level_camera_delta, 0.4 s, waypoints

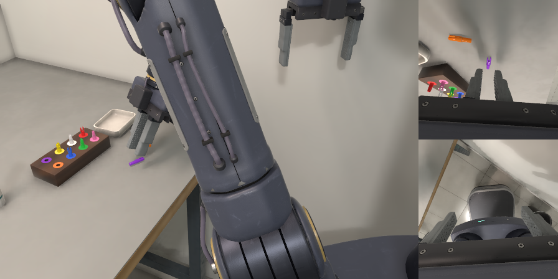R 190 275 668, 0 100 0, 97 0 22, 110. L -137 436 614, -39 87 -31, 63 0 -78, 19. Camera 474, 0 57 83, 100 0 0

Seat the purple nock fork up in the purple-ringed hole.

R500500500500500500500 L499523501500500500500
